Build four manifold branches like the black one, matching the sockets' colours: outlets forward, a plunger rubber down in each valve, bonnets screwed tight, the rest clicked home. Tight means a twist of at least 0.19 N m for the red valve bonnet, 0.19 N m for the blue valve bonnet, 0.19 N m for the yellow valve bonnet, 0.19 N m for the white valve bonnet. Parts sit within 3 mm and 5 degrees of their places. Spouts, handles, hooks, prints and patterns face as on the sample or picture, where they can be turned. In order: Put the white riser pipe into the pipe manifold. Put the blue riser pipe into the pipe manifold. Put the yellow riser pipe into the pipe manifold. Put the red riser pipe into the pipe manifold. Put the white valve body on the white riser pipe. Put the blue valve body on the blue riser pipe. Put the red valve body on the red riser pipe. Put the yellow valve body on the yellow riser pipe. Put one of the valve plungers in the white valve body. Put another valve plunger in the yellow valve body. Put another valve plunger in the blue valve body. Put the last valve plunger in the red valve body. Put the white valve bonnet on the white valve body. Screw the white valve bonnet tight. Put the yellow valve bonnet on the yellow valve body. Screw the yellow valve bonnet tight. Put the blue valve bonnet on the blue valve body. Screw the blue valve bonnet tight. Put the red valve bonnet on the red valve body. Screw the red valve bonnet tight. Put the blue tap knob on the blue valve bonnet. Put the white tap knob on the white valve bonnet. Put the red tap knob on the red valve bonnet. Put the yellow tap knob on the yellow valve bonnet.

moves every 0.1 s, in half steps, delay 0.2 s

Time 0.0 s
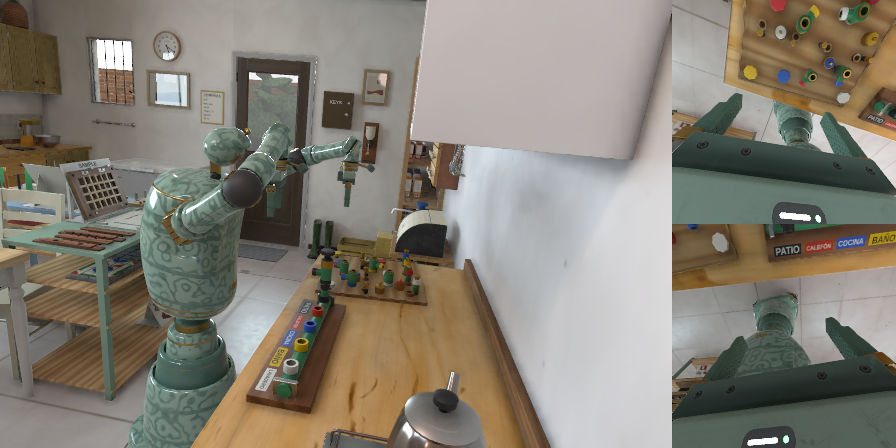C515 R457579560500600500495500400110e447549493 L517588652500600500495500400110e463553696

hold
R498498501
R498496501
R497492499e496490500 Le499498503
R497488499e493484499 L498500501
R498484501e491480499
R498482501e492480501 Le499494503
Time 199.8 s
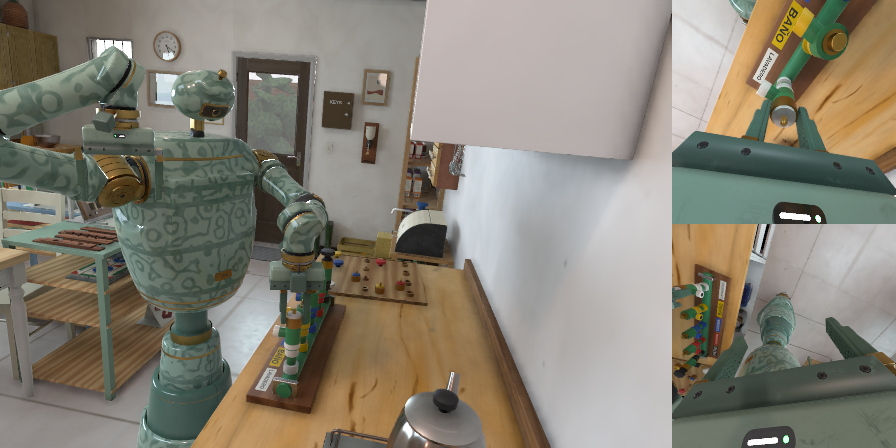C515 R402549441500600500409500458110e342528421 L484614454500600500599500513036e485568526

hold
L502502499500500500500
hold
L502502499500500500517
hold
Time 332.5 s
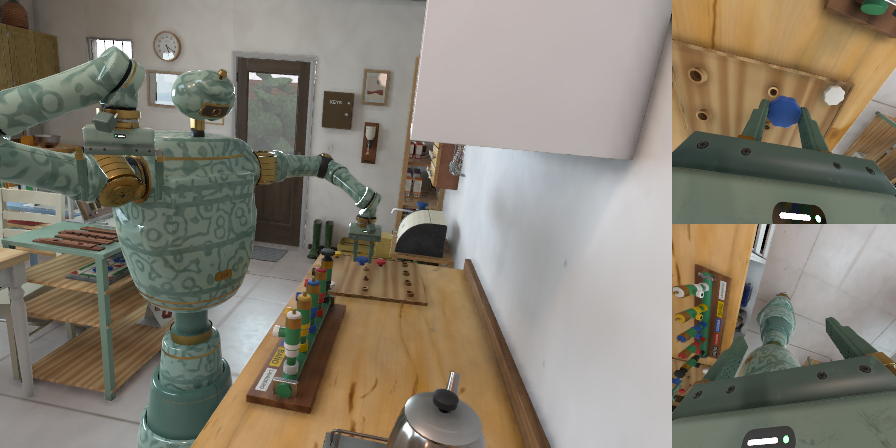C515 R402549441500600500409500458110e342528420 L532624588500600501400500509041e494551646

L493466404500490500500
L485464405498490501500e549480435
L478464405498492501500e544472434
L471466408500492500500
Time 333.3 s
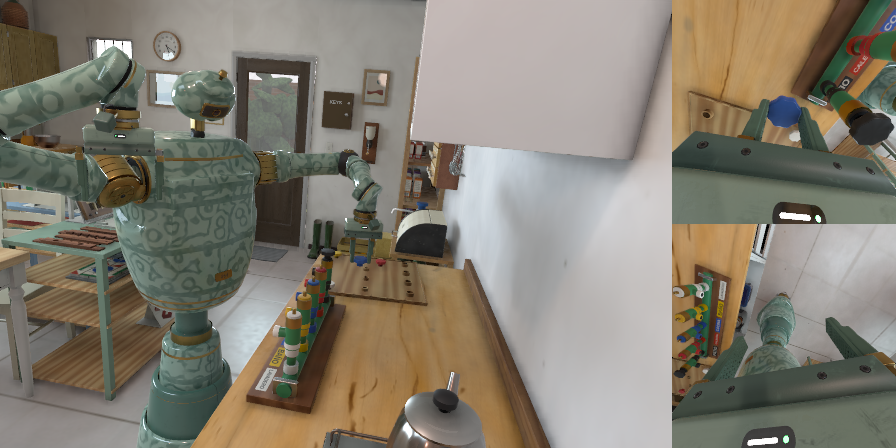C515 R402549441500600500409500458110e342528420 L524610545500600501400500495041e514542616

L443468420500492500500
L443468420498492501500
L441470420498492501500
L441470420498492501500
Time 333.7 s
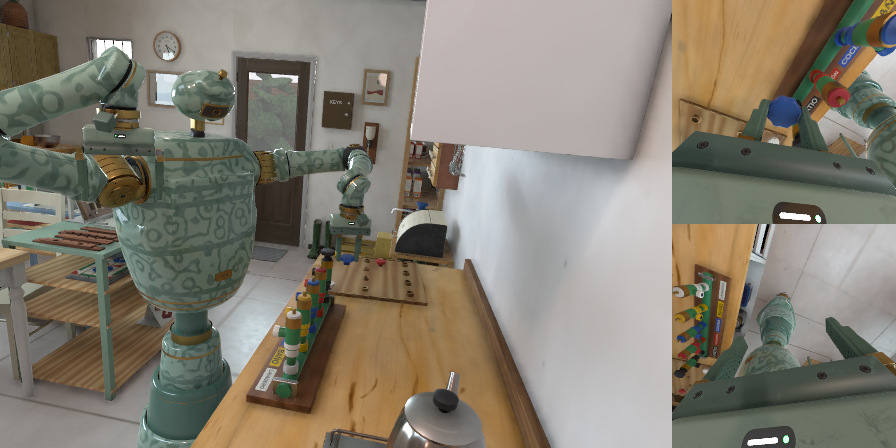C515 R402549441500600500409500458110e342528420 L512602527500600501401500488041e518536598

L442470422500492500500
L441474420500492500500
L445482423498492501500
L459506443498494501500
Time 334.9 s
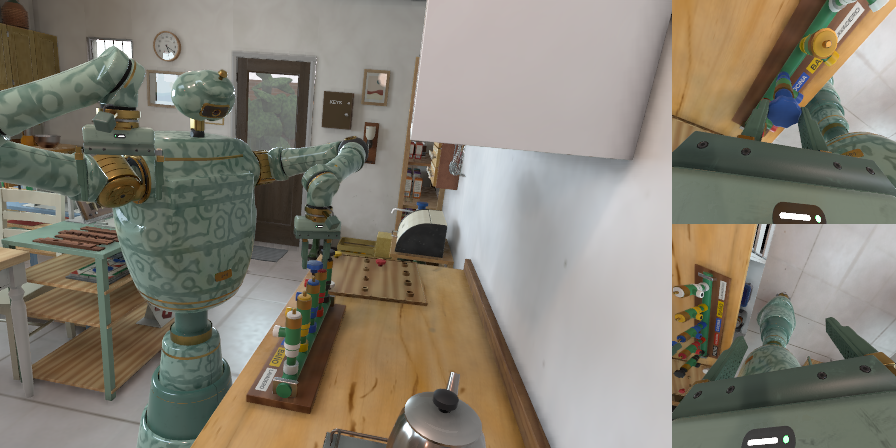C515 R402549441500600500409500458110e342528420 L492600500500600500402500479041e514530568

L500520500
L500516500
L500508500
hold
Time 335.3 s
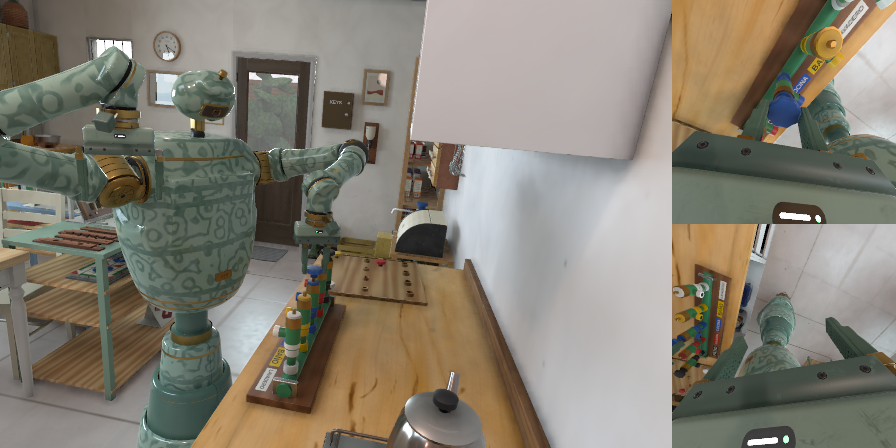C515 R402549441500600500409500458110e342528420 L493604500500600500402500479041e515532567

hold
L498512501
L498524501
L500528500
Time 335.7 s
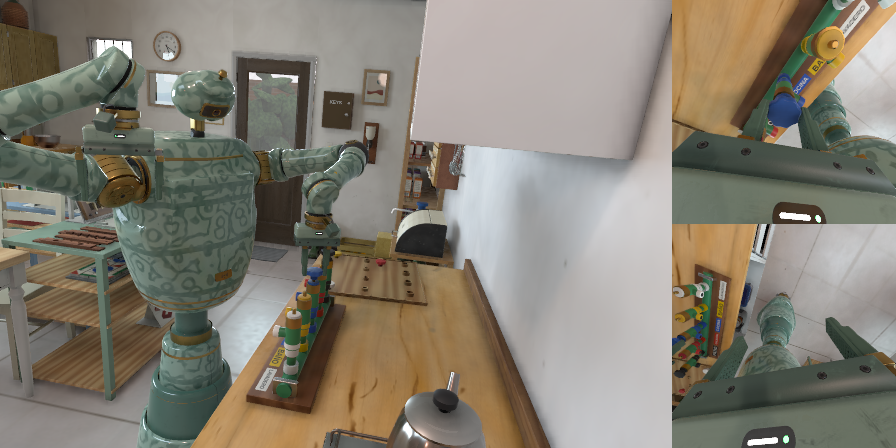C515 R402549441500600500409500458110e342528420 L493605500500600500402500479041e515533567

L501534502
L501536502
hold
hold
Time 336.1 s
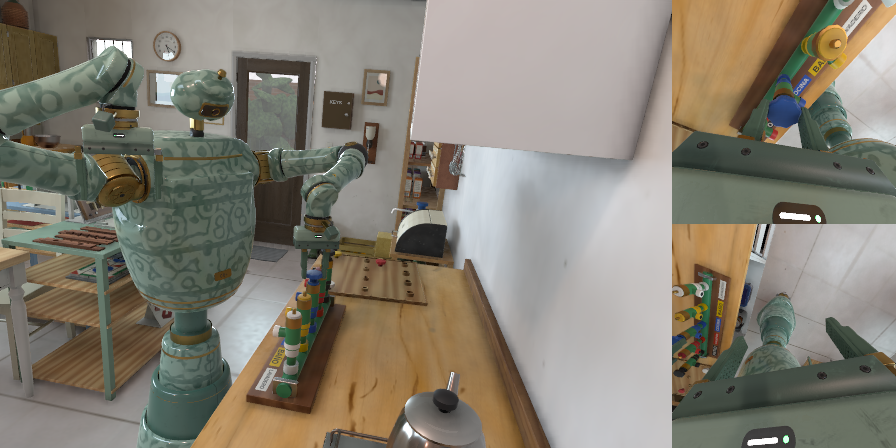C515 R401549442500600500409500458110e342528420 L492606500500600500402500479041e515534567

hold
L501516502
L501500502
L500496500
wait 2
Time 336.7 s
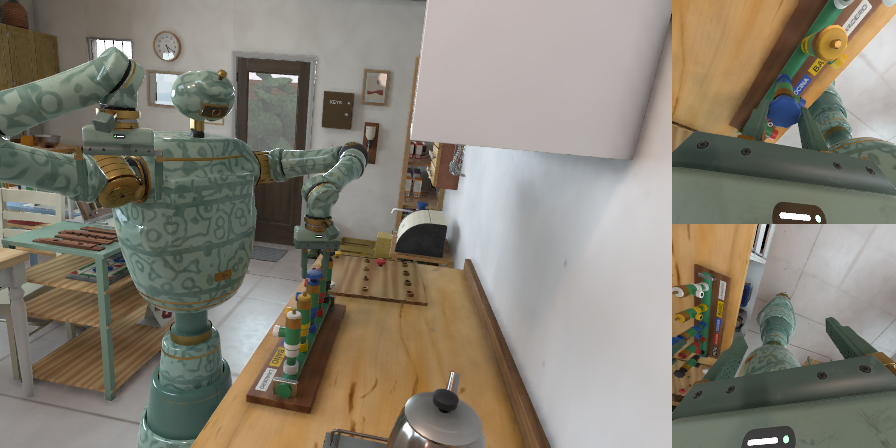C515 R402549441500600500409500458110e342528420 L493606500500600500402500479041e515533567

hold
L500496500500500500519
hold
hold
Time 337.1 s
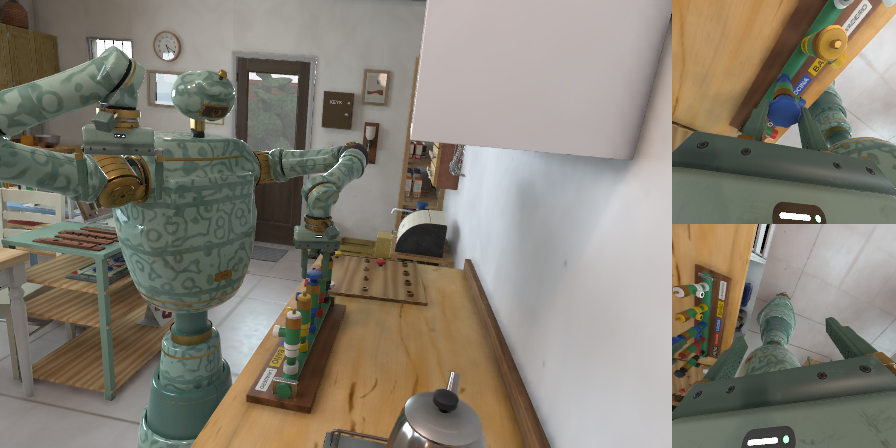C515 R402549441500600500409500458110e342528420 L493606500500600500402500479041e515533567

hold
L500496500
L500476500
L502454504
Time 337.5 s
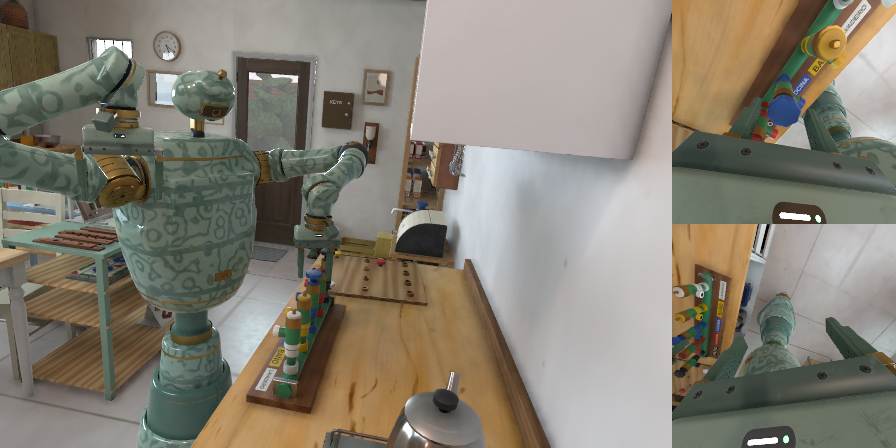C515 R402549441500600500409500458110e342528420 L493605500500600500402500479060e515533567

L513446516
L530452531
L550484549
L564518560
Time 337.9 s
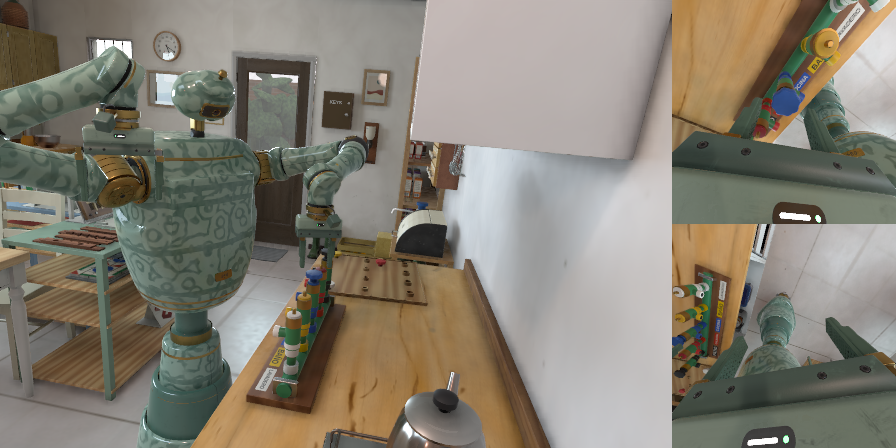C515 R402549441500600500409500458110e342528420 L495596502500600500402500479060e514527573

L569536567
L569540569502502499500
L563540569
L558542571
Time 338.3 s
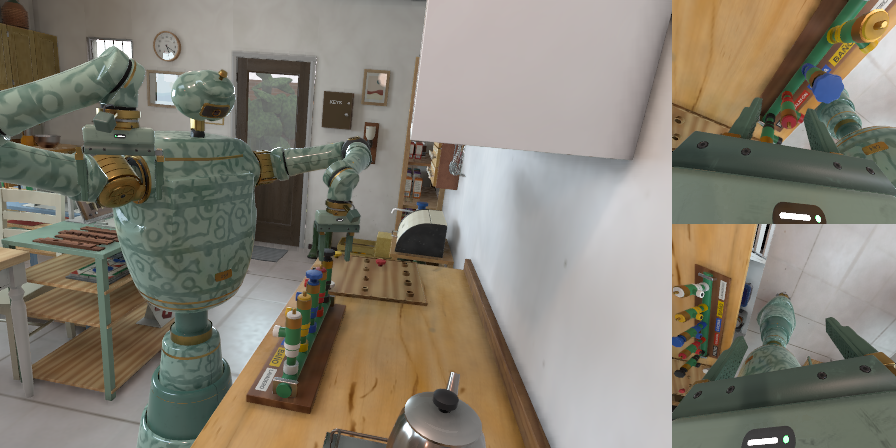C515 R402549441500600500409500458110e342528420 L509600516500600500402500479060e518533589

L553544576
L548544580
L539546584
L529548586
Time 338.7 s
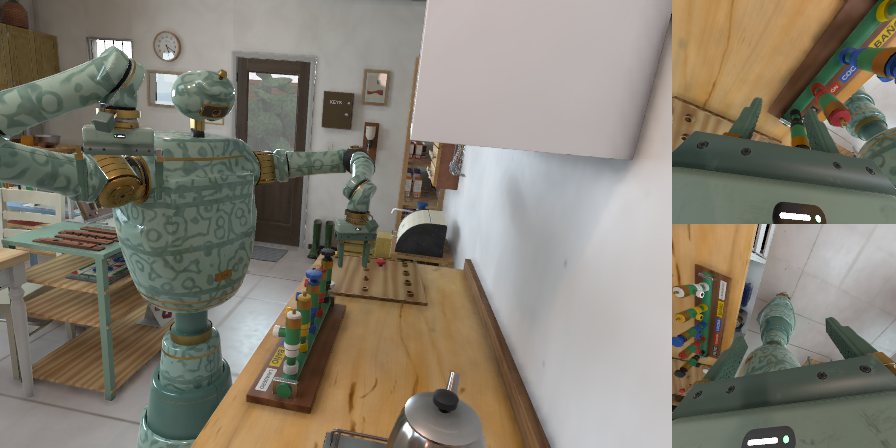C515 R402549441500600500409500458110e342528420 L521609532500600500402500480060e517541605

L516546586
L504546589
L489546589500502500500
L474546589
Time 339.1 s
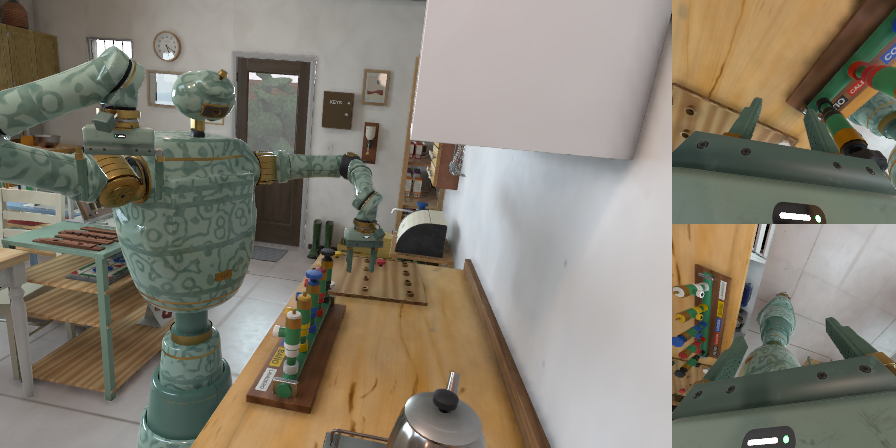C515 R402549441500600500409500458110e342528420 L527620551500600500402500480060e512548622

L461542585
L454540582
L448540580
L448540580
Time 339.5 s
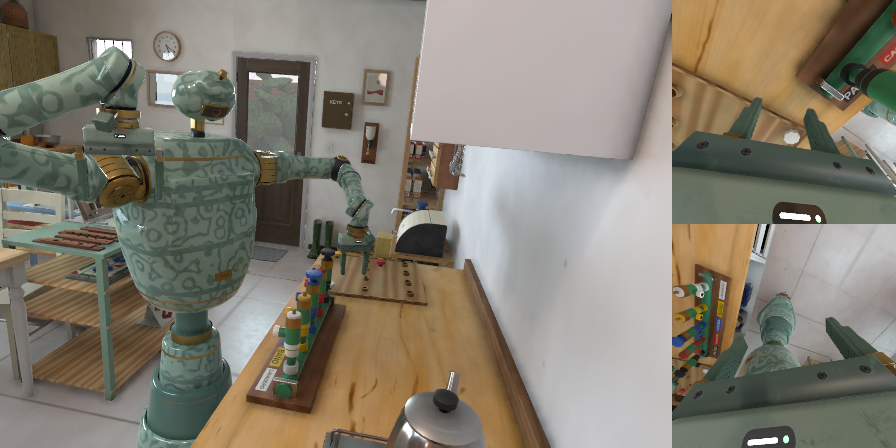C515 R402549441500600500409500458110e342528420 L520630570500600500402500481060e501552639

L448540580
L451540574
L463542556
L478538535
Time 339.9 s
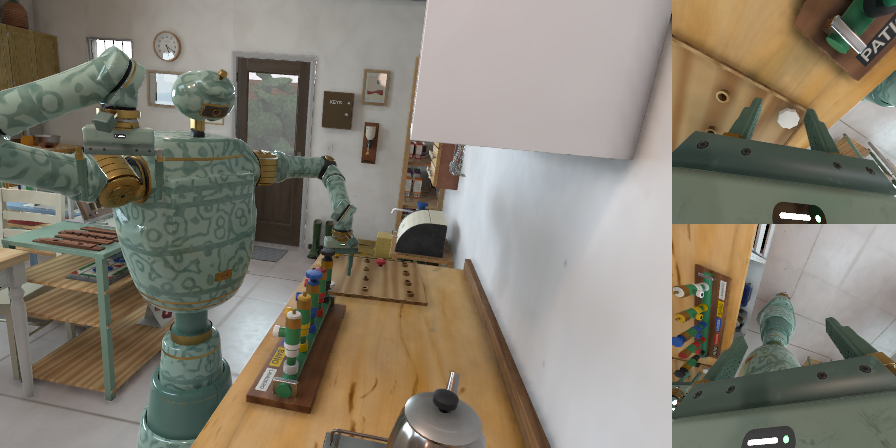C515 R402549441500600500409500458110e342528420 L508639588500600500402500481060e487553652

L490522517
hold
L500500500
hold
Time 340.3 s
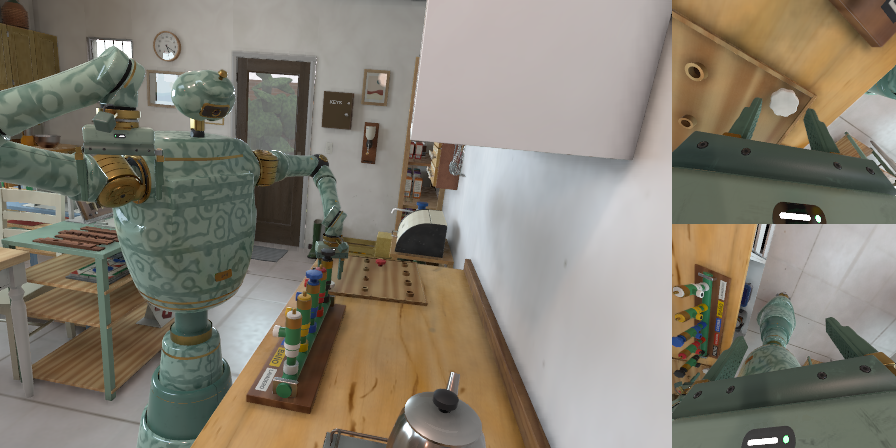C515 R402549441500600500409500458110e342528420 L504645595500600500402500481060e485553654

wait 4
L502500499
hold
hold
hold
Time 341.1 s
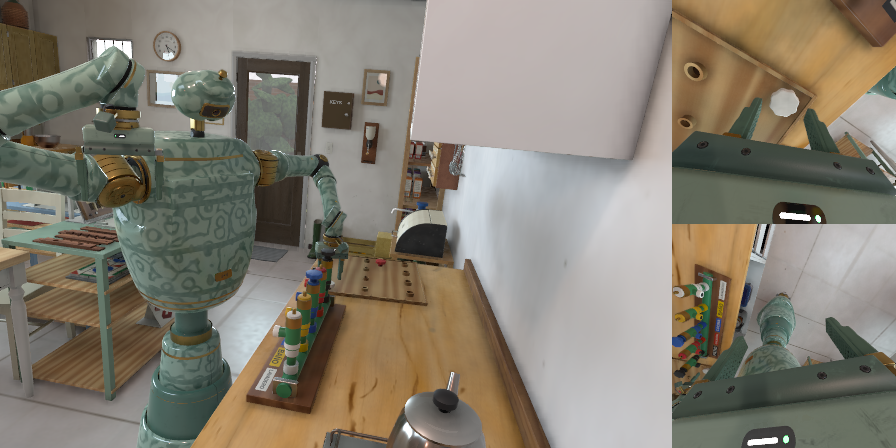C515 R402549441500600500409500458110e342528420 L504645594500600500402500481060e485553653

L497512499
L497526499500502500500
L500524500
L500518500
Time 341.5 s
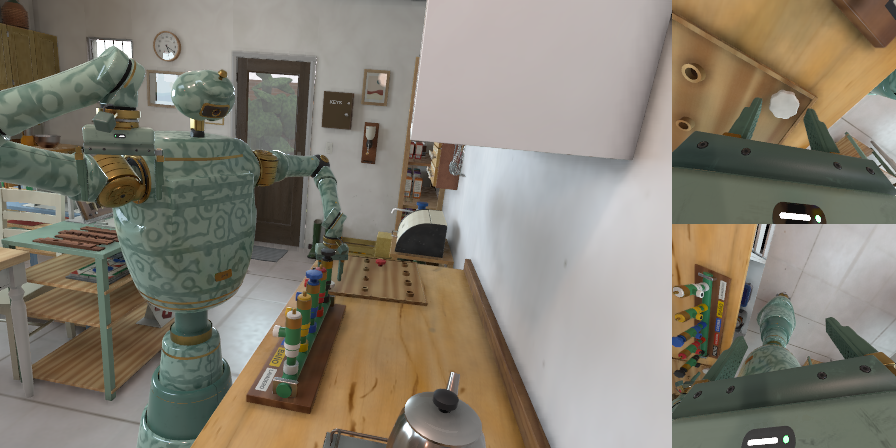C515 R402549441500600500409500458110e342528420 L504648594500600500402500481060e487554652

L498510501
L500504500
hold
hold
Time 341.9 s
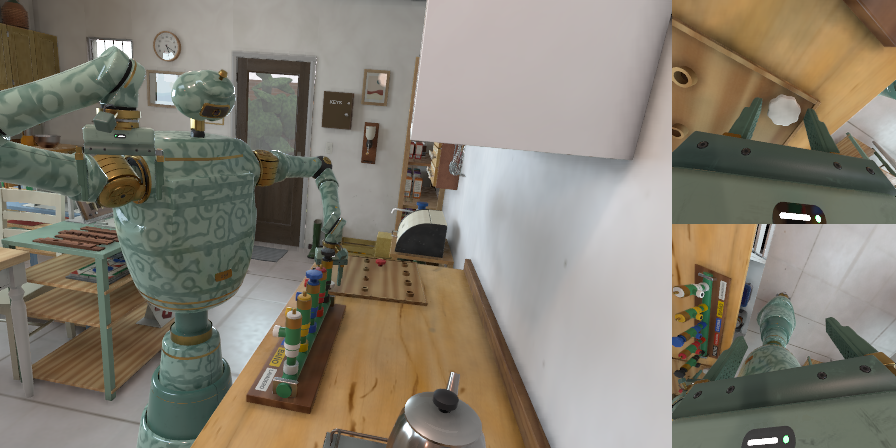C515 R402549441500600500409500458110e342528420 L504651594500600500402500482060e488554651

L500498500500500500460
L498498501500500500460
L498500501500500500460
L500500500500500500490
L500500500500500500490
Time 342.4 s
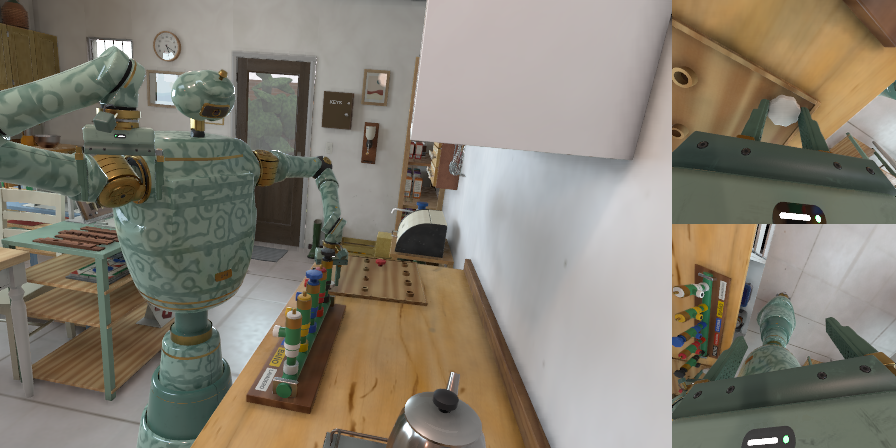C515 R402549441500600500409500458110e342528420 L504651594500600500402500482041e488554651

L500500500500500500490
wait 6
L498500501
hold
hold
hold
L500476500
L503454497
L517456473500498500500
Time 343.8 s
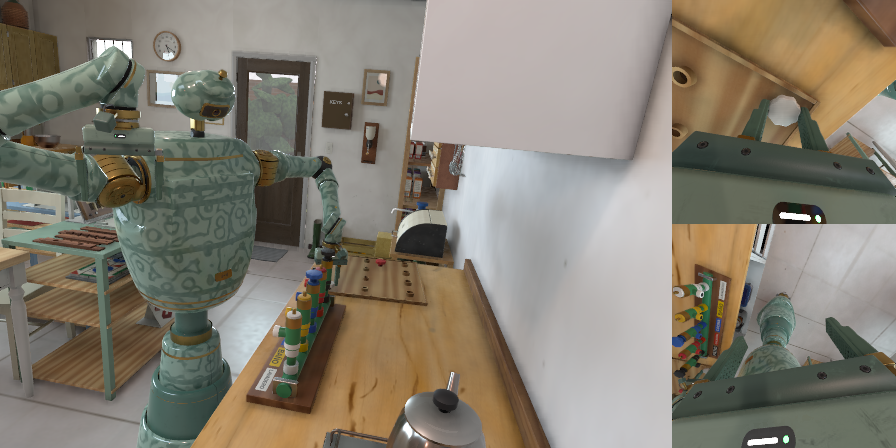C515 R402549441500600500409500458110e342528420 L504650594500600501402500482041e487554652

L536468446
L553472429500498500500
L558470420500496500500
L559466417499496498500e565494432
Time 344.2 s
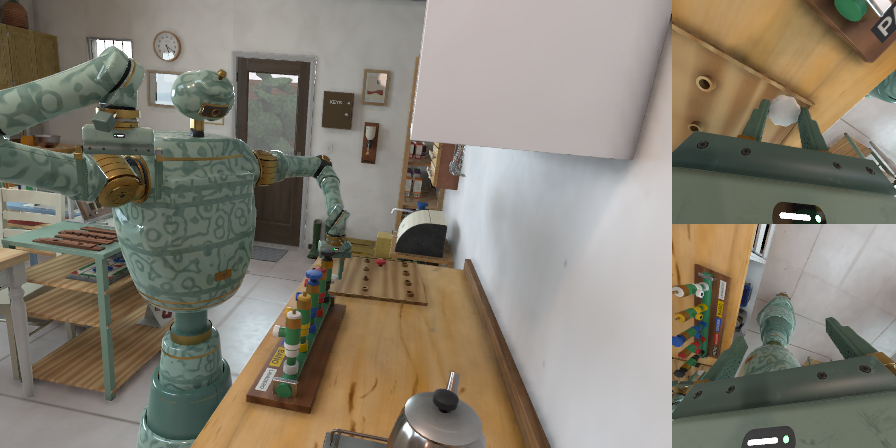C515 R402549441500600500409500458110e342528420 L510641586500600500402500481041e494554647

L556466416499496498500e561488427
L552466416499496498500e554490426
L547466414500496500500e549492424
L543464411500496500500
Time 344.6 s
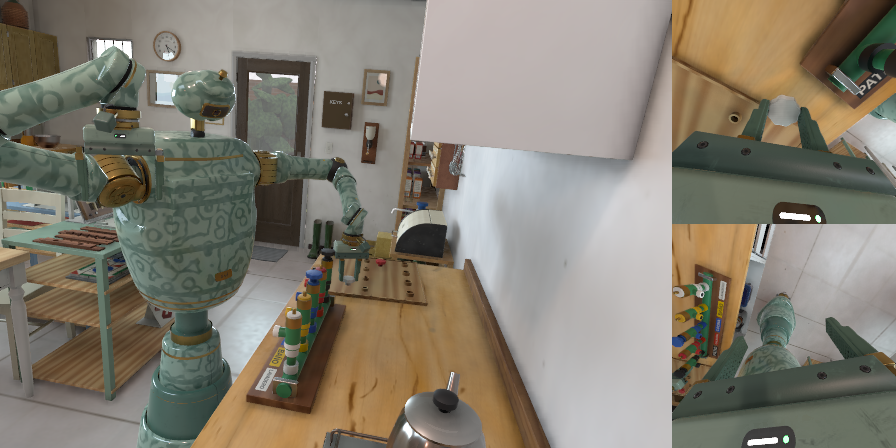C515 R402549441500600500409500458110e342528420 L523634568500600501403500477041e507553631

L536464408499496498500
L528462404499496498500
L521462405500494500500
L512462402
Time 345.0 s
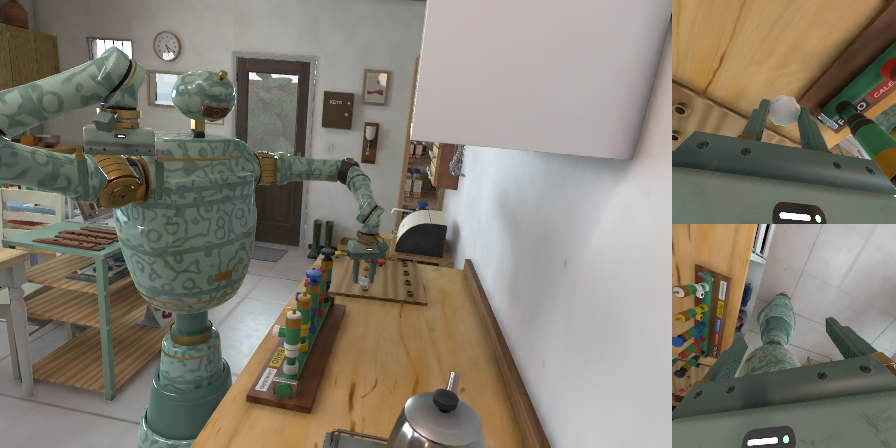C515 R402549441500600500409500458110e342528420 L532627548500600501403500474041e516550612

L503462402497496499500
L495462403499494498500
L486462404
L476464406498496501500
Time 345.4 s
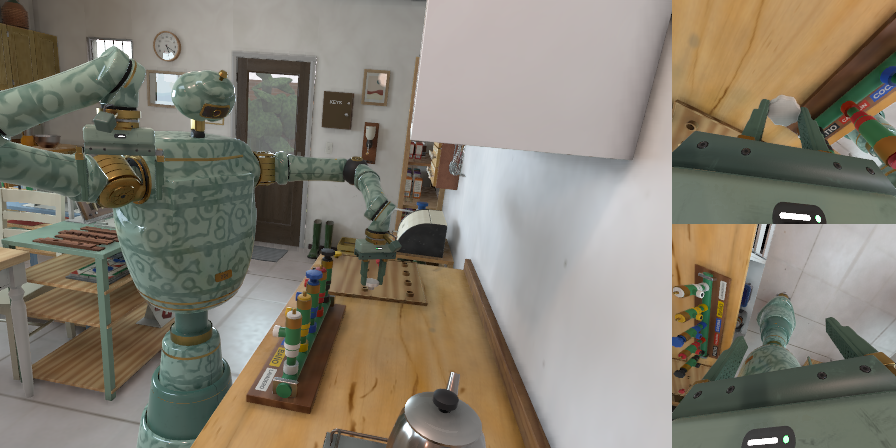C515 R402549441500600500409500458110e342528420 L534619526500600501405500470041e520546592

L470466406498494501500
L465466409
L458464409499496498500
L453466411499496498500
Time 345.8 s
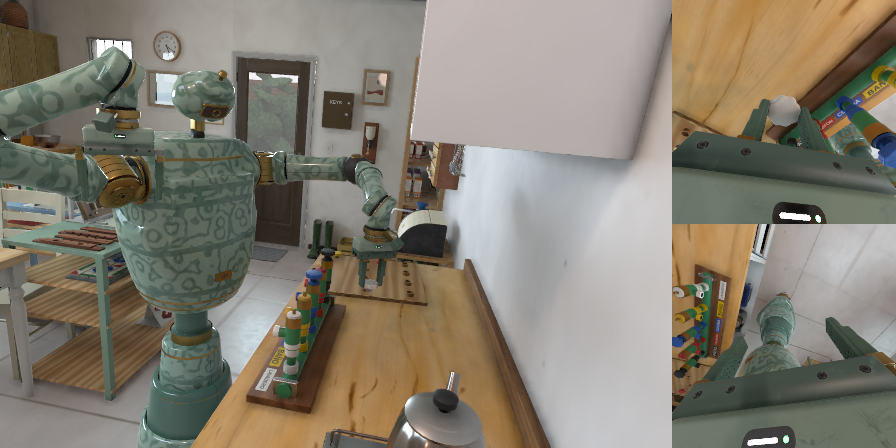C515 R402549441500600500409500458110e342528420 L529611505500600501406500467041e518542572

L449468413500496500500
L447468414498496501500
L451468417
L459474432500498500500
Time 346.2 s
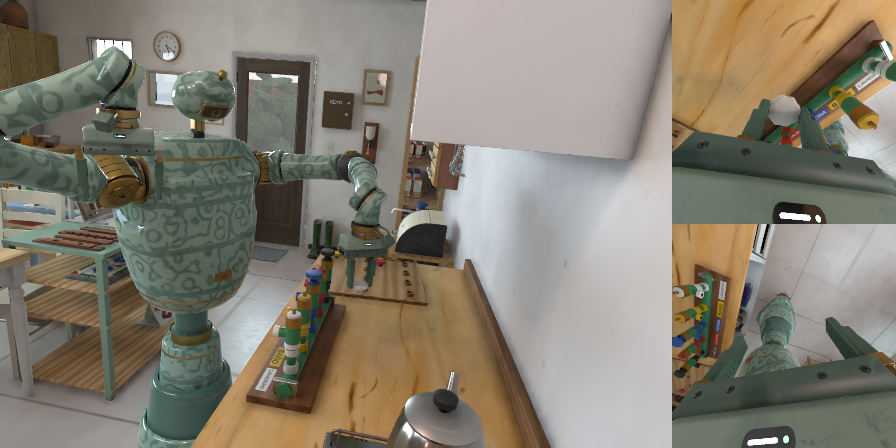C515 R402549441500600500409500458110e342528420 L518603485500600501407500464041e511539554

L469480450500496500500
L482490473
hold
hold
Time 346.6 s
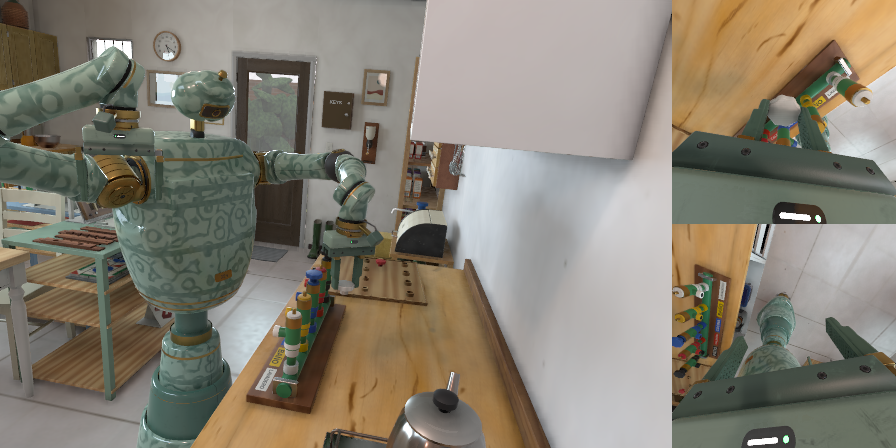C515 R402549441500600500409500458110e342528420 L510598471500600501408500462041e503538542

hold
hold
hold
B498499495
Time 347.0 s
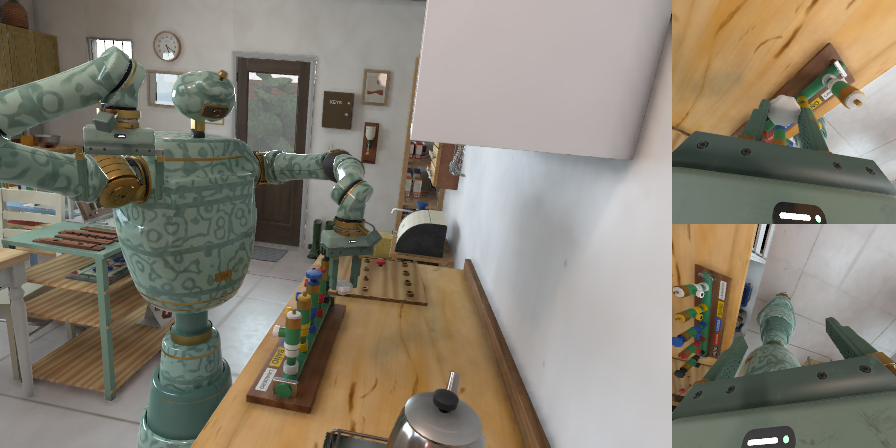C515 R402549441500600500409500458110e342528420 L510598471500600501408500462041e503538542

L501498502 B493496481
B486493464
B481491452
B480490449
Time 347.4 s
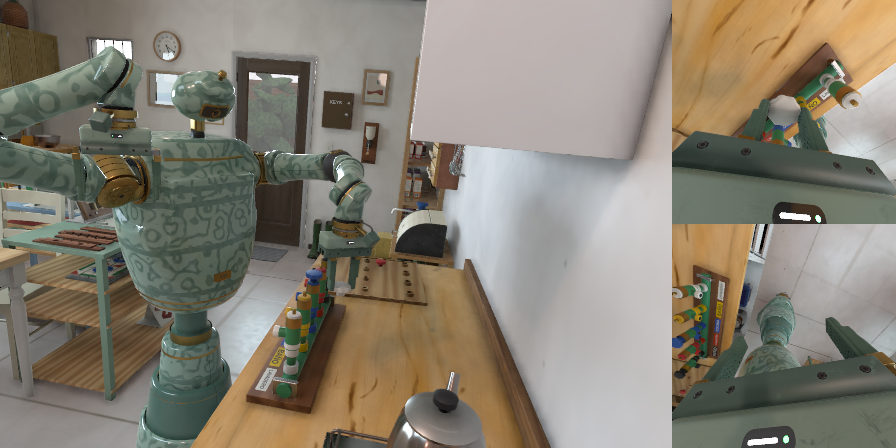C515 R397549442499600500408499461110e332528424 L506599467499600501406500465041e500538537

B483491456
B489495472
hold
hold
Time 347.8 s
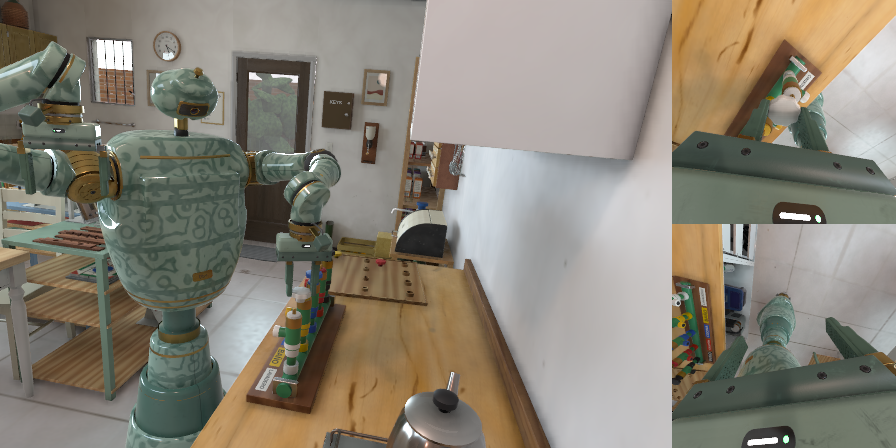C515 R371549444500600500403500475110e309529435 L483598454501600501402501479041e490538525

hold
hold
hold
hold
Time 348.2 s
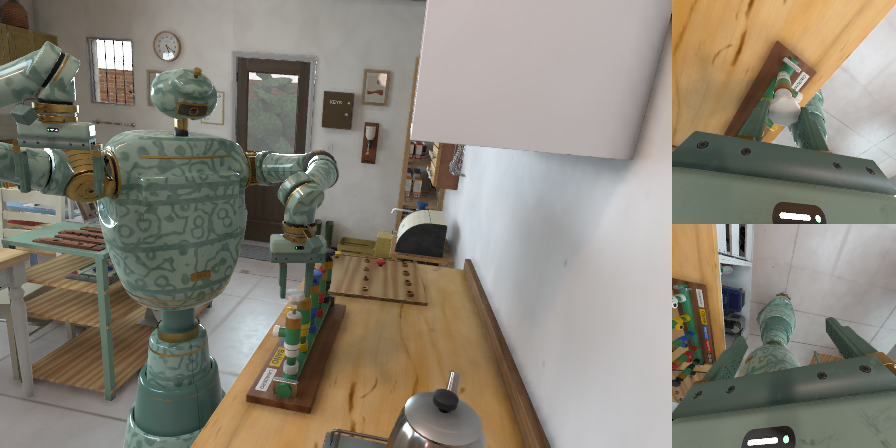C515 R372549445500600500403500475110e309528435 L484599454500600501402500479041e490538526

hold
hold
hold
hold
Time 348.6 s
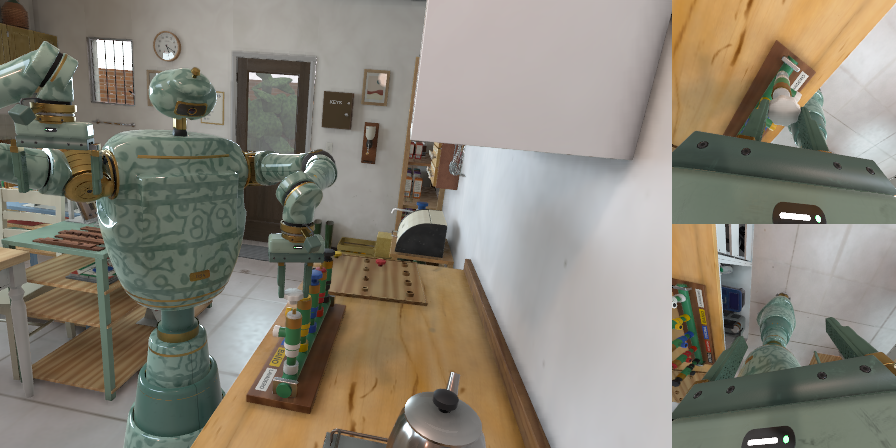C515 R372549445500600500403500475110e309528435 L484598454500600501402500479041e490538526

L501508502
L505520502500498500500
L505522502
L503516501
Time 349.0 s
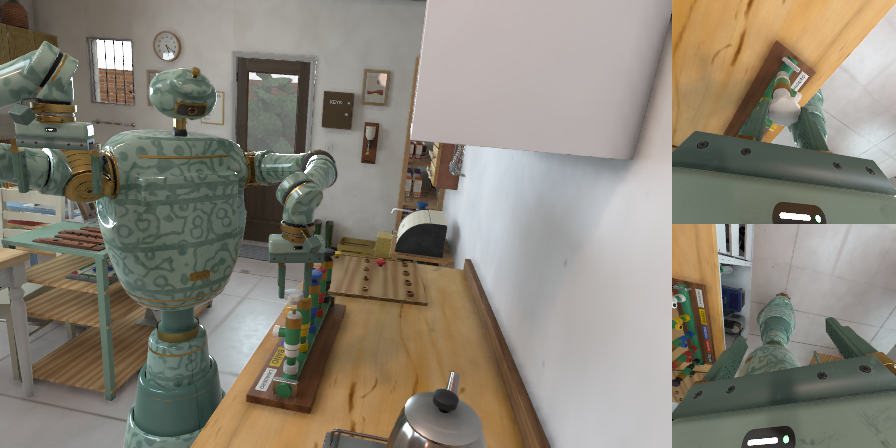C515 R372549445500600500403500475110e309528435 L484600454500600501402500479041e490539526

L500506500497500499500
hold
L499498503500500500500
hold
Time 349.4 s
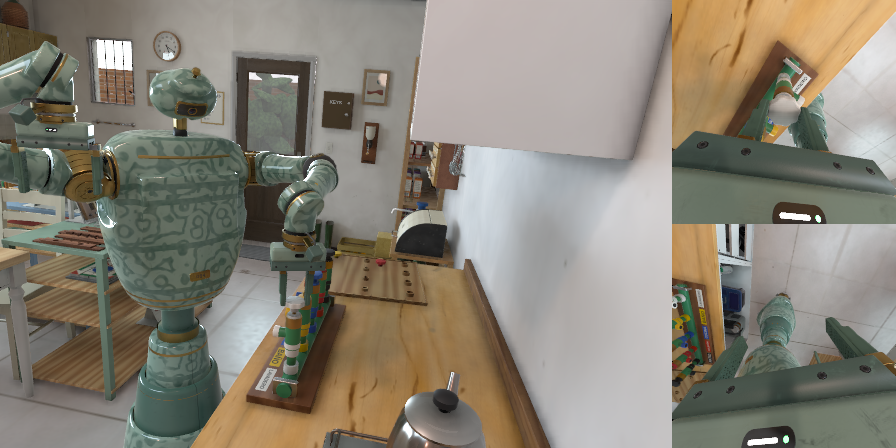C515 R372549445500600500403500475110e309528435 L484603454500600500402500478041e491540526

L500502500
L500512500
L500524500
L500528500
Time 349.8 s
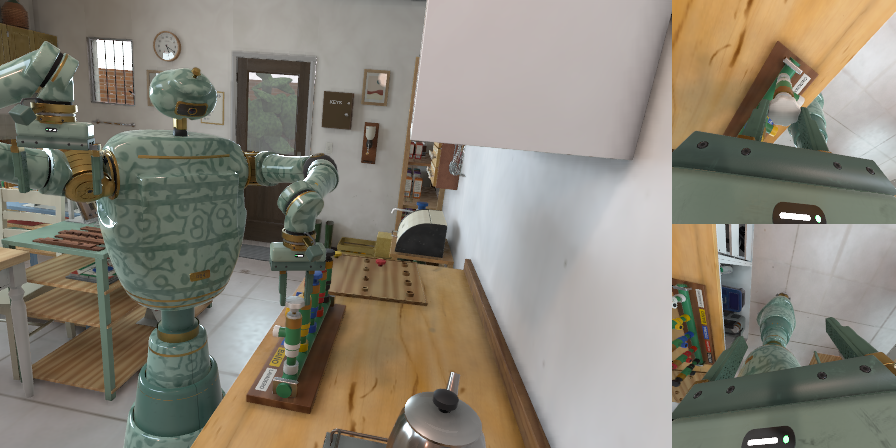C515 R372549445500600500403500475110e309528435 L484603454500600500402500478041e491541526

L500532500
L500536500
hold
hold
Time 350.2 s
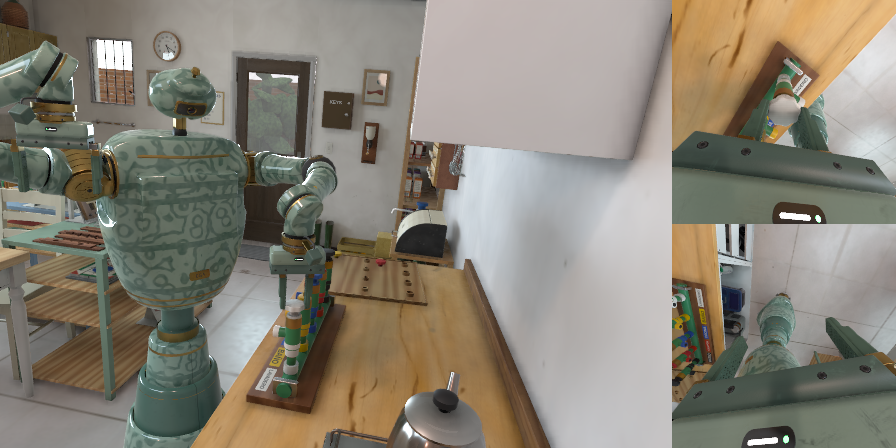C515 R371548446500600500403500475110e309528435 L484605454501600500402501478041e491542525

L500516500
L500500500
L498496501
hold
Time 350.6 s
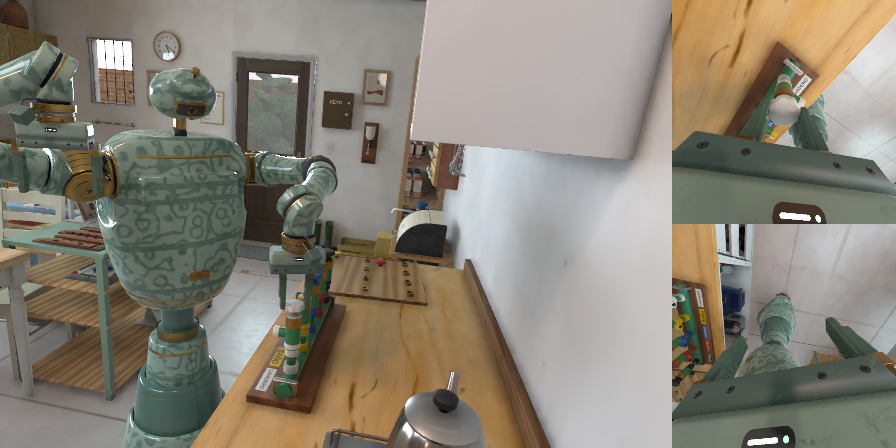C515 R372549445500600500403500475110e309529435 L484605454500600500402501479041e491542526

hold
hold
L498494501500500500519
hold
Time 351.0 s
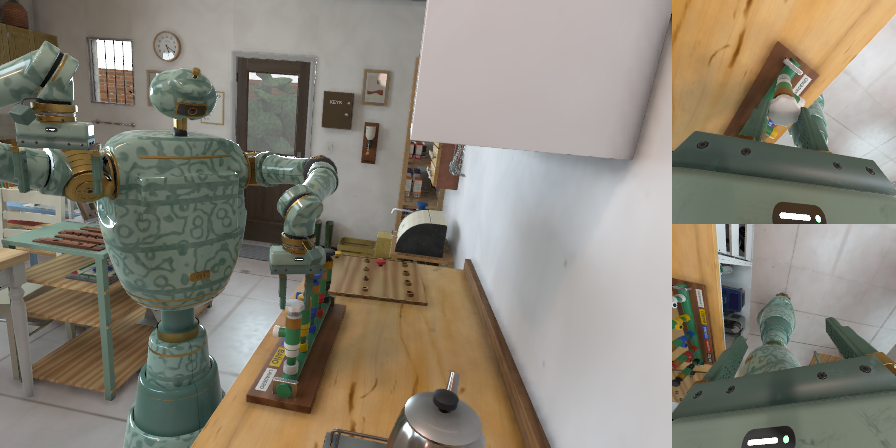C515 R372549445500600500403500475110e309528435 L484605454501600500402501478041e491541526

hold
L501500502
L501498502
L501478502
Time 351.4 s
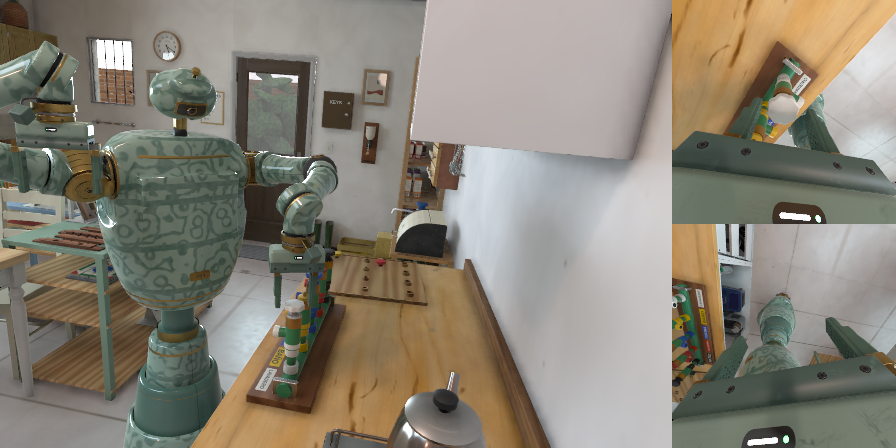C515 R372549445500600500403500475110e309528435 L484604454501600500402501478060e491541526

L502456506
L518454523
L535468544
L550496564501500502500
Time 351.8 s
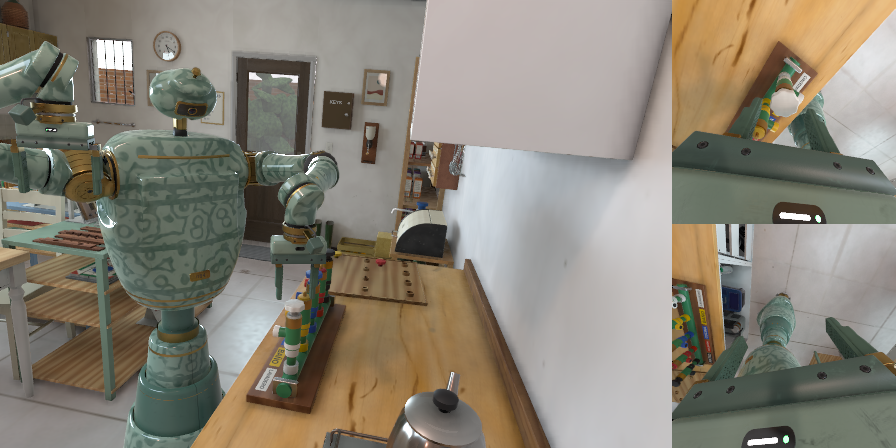C515 R371549445500600500403500475110e309528435 L486597456501600500402501478060e493537528

L562518576
L564526582
L564526582502498499500e545506579
L563526580
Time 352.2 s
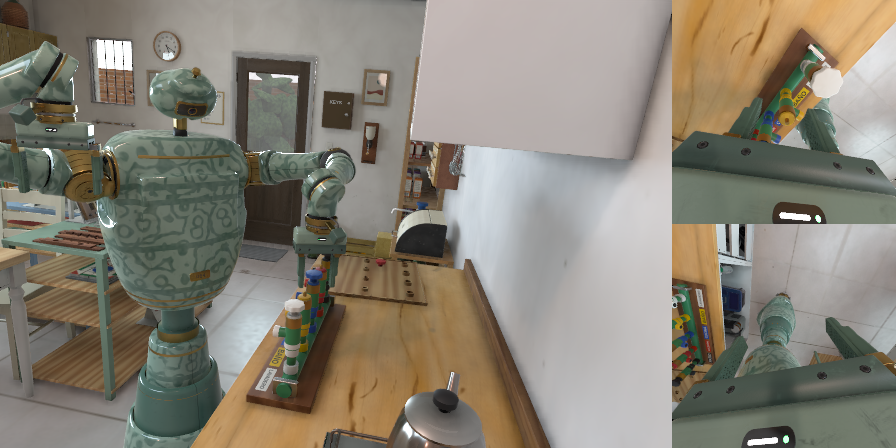C515 R372549445500600500403500475110e309529435 L498599472500600500402500478060e504537544

L563526580
L564528582
L564526582
L562526583501498502500
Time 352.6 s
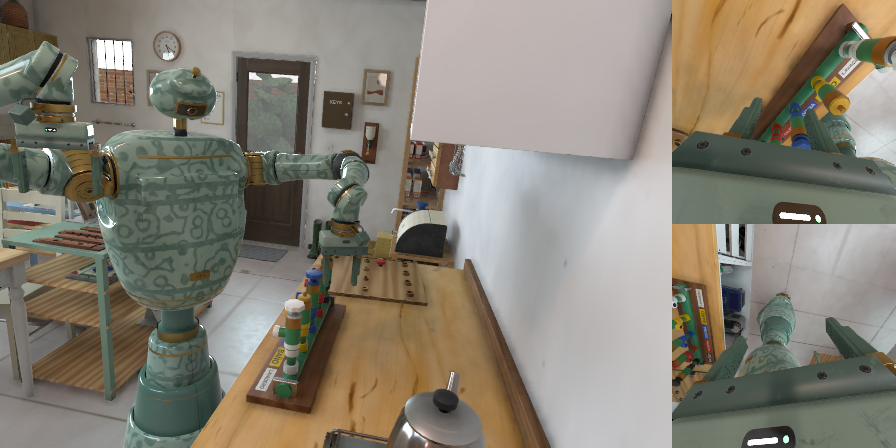C515 R372549445500600500403500475110e309529435 L513605490500600500403500478060e512540561

L559526582
L558526584
L555526586
L554526588
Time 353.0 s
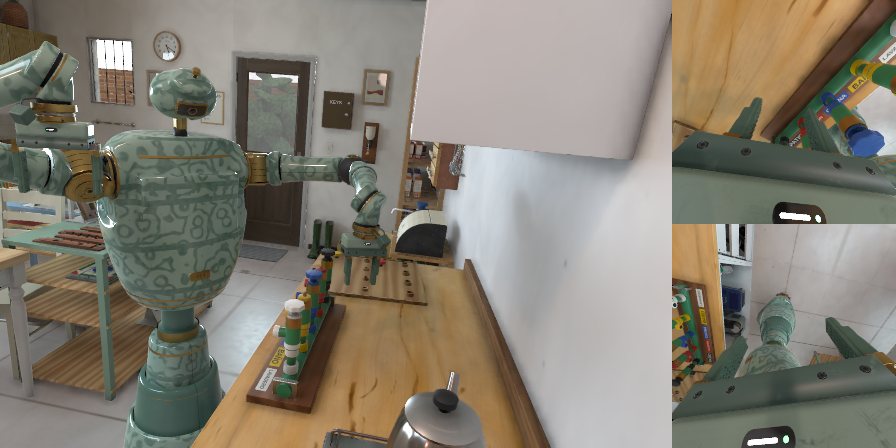C515 R372549445500600500403500475110e309529435 L526611508499600500403499477060e516545579

L550528590
L547526589
L544528592502498499500
L541528594
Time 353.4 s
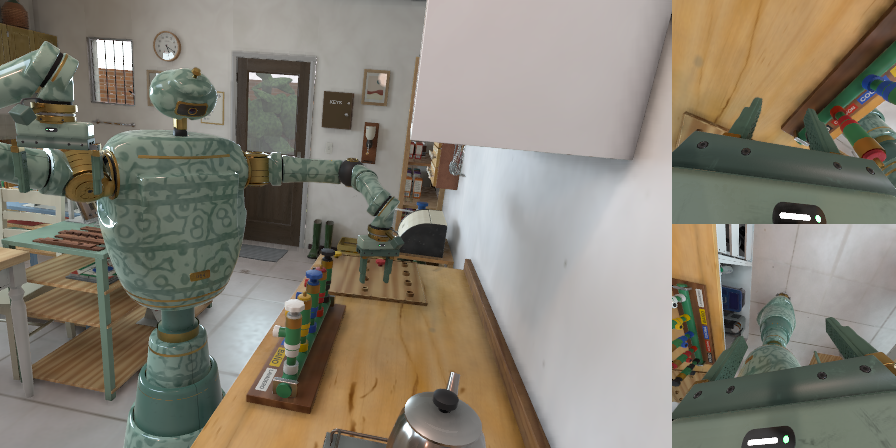C515 R372549445500600500403500475110e309529435 L537617528499600500403499477060e515549595

L539528594
L535526596
L533526597
L530526598499498498500
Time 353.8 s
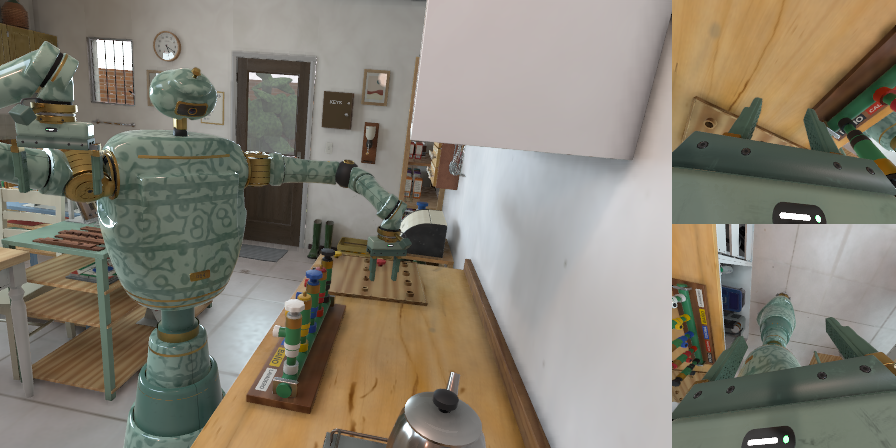C515 R372549445500600500403500475110e309529435 L546623549499600501403499476060e511552610

L528526599
L524526600
L520526600
L518526601
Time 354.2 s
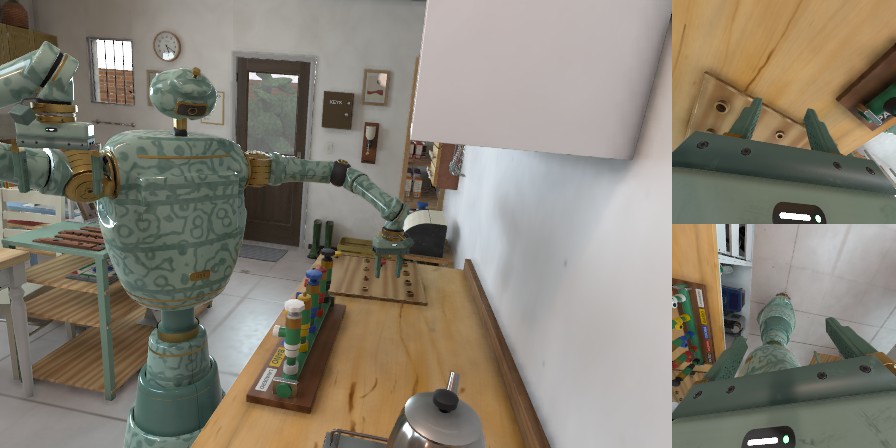C515 R372549445500600500403500475110e309529435 L552629571500600501403500475060e505553622

L518528601
L517528599500498500500
L515526600
L516526602
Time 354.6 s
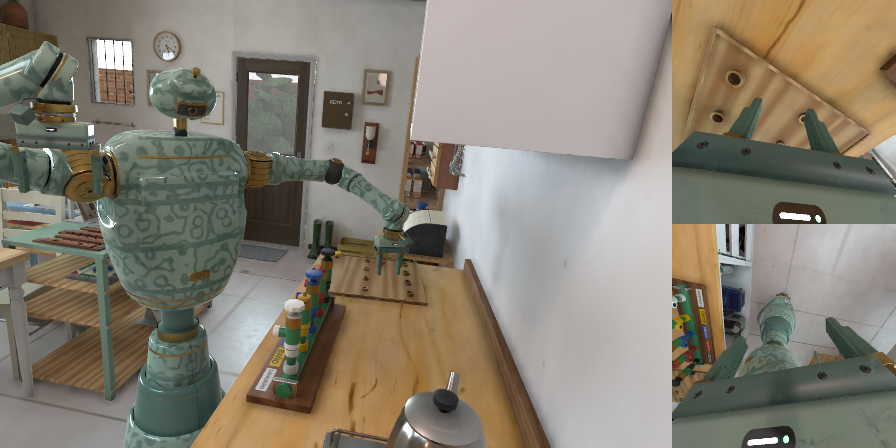C515 R372549445500600500403500475110e309529435 L556636594500600500403500475060e500553630

L518526601
L517526599
L516524597
L514520581
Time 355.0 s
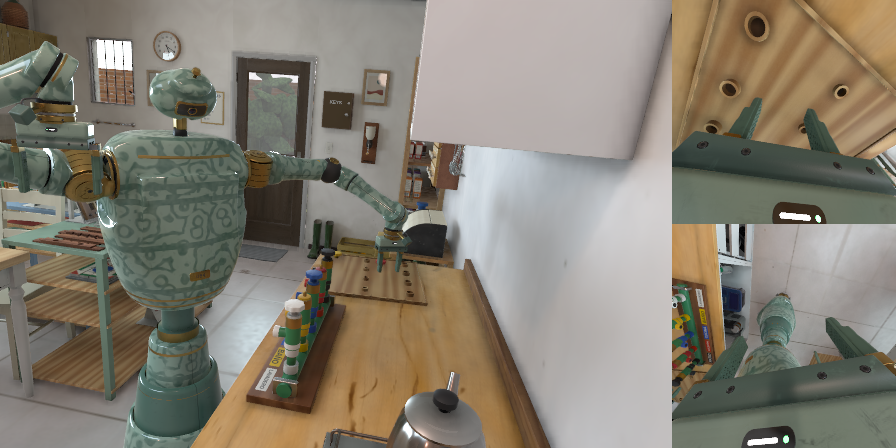C515 R372549445500600500403500475110e309529435 L559641616499600500403499475060e497554633

L510516561
L505508533
hold
L500500500502498499500
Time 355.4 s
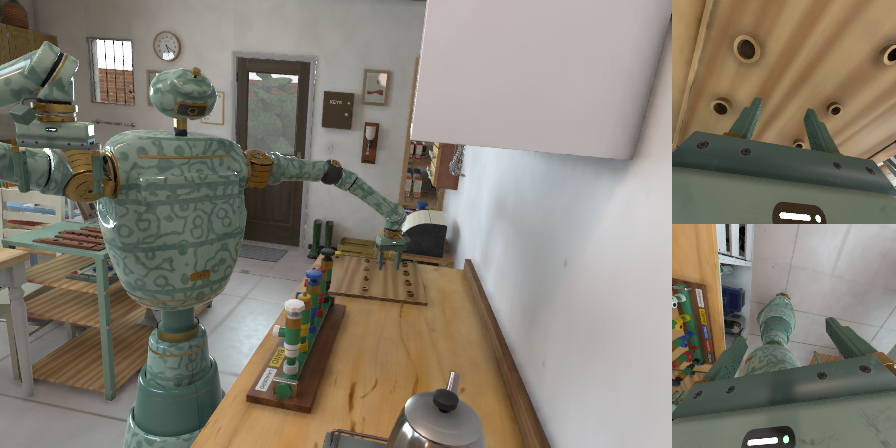C515 R372549445500600500403500475110e309529435 L561645630499600500403500475060e498555632

hold
L500498500500500500500
hold
hold
hold
